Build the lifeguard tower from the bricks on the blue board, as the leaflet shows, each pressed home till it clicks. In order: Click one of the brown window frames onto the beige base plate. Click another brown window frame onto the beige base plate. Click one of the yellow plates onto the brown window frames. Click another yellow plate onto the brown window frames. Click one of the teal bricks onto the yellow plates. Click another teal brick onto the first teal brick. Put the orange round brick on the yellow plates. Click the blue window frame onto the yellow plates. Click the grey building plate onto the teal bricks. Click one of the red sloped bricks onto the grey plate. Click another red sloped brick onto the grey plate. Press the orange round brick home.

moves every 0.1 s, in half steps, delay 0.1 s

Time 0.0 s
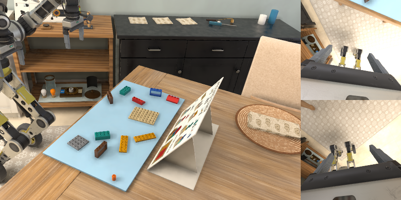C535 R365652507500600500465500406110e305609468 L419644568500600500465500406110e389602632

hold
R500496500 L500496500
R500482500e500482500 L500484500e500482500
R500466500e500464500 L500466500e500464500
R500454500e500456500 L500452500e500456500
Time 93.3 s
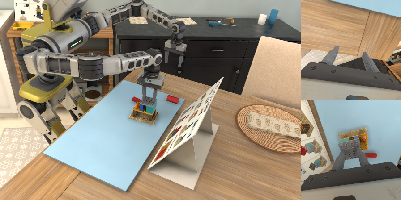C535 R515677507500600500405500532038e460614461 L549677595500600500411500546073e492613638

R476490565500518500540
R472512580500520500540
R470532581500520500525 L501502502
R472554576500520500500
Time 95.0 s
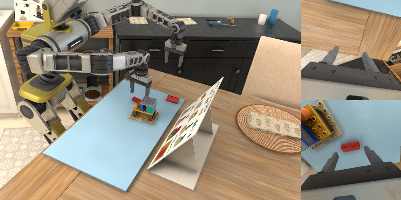C535 R504695537500600500417500556080e466620478 L549677595500600500411500546073e492613638

R499530498
R500528500
R500526500
R498524501
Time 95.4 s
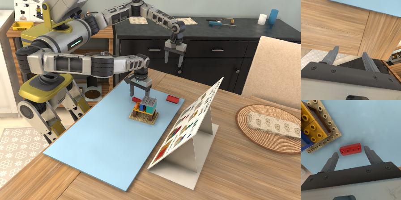C535 R504701536500600500417500556080e466624479 L549677595500600500411500546073e492613638

R498518501
R500508500
R502502499
R500502500500502500460
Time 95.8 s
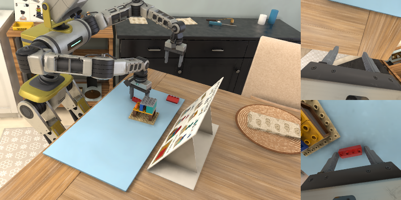C535 R504704537500600500417500556080e467626479 L549677595500600500411500546073e492613638

R500500500500502500460
R500500500500500500460
R500500500500498500490
R500500500500500500490
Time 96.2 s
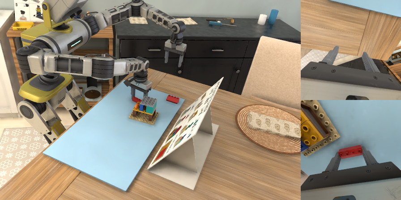C535 R504704536500600500417500556063e467626479 L549677595500600500411500546073e492613638

R500500500500500500490
hold
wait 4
R500480500
R502458499500502500500
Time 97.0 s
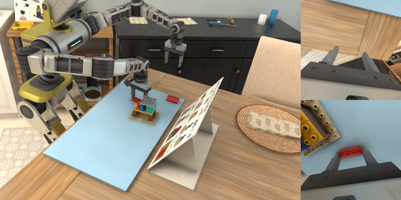C535 R504704536500600500417500556063e467626479 L549677595500600500411500546073e492613638

R505438493500510500500
R506432484500518500500
R510432475500528500500
R513438472501534502500
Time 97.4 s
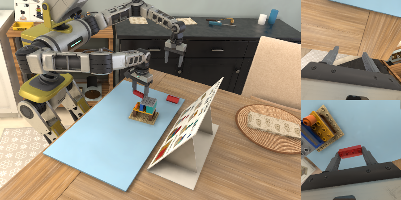C535 R505690534501600500423500564063e465619477 L549677595500600500411500546073e492613638

R516440470498536501500
R516442470500536500500
R516452468500536500500
R516466468500536500500
